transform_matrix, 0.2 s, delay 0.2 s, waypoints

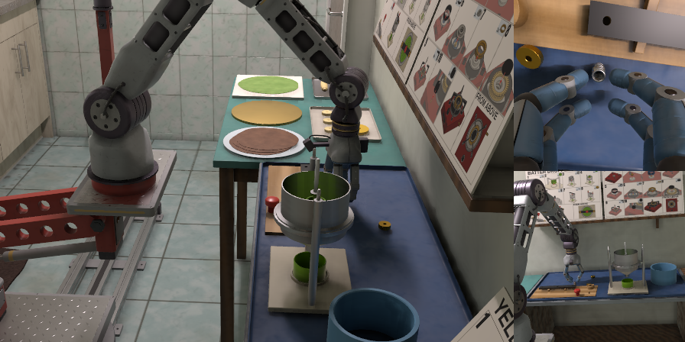R 842 -134 40, -1 0 -100, -17 99 0, 21, tips 18 -19 145, 18 18 145, -18 18 145, -18 -18 145. Camera 694 -1388 675, -3 91 -42, 100 4 2
matrix: -0.986 -0.167 -0.007 0.842 -0.167 0.986 0.002 -0.134 0.007 0.003 -1.000 0.040; gripper: 0.021; thumb: 0.018 -0.019 0.145; index: 0.018 0.018 0.145; middle: -0.018 0.018 0.145; ring: -0.018 -0.018 0.145

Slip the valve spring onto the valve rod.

matrix: -0.986 -0.165 -0.007 0.842 -0.165 0.986 0.003 -0.134 0.006 0.004 -1.000 0.028; gripper: 0.025; thumb: 0.018 -0.021 0.147; index: 0.018 0.020 0.146; middle: -0.018 0.021 0.146; ring: -0.018 -0.021 0.146
